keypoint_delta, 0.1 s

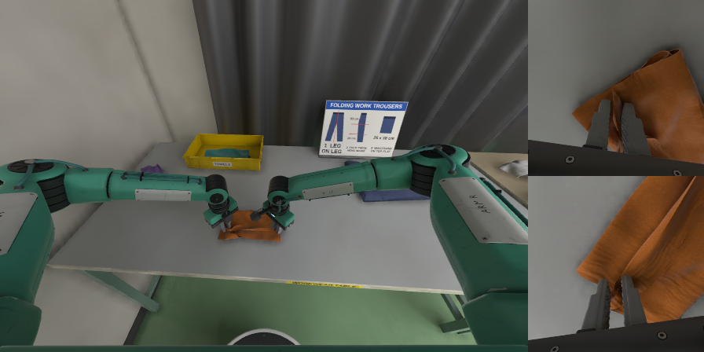R 49 607 369, 0 100 -1, -68 1 74, 14. L -148 607 377, 0 100 -1, 71 0 71, 14. Base. Head 0 42. Camera 630, 0 67 74, 100 0 0

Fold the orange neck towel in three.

R504499495509500492490500512 L496499496509500510489500490 B500500500
